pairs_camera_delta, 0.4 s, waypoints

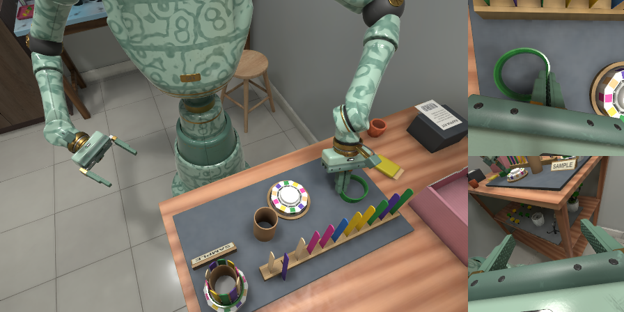R -341 33 792, 86 50 0, -45 77 -46, 110. L 299 89 738, 9 86 50, -99 14 -7, 4. Base. Camera 1495, -4 -59 -81

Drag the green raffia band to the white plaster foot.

R: position x=+0 y=+0 z=+0 | L: position x=-16 y=-34 z=-47 rotation rx=+0.1 ry=+0.3 rz=-0.2 grip=+3
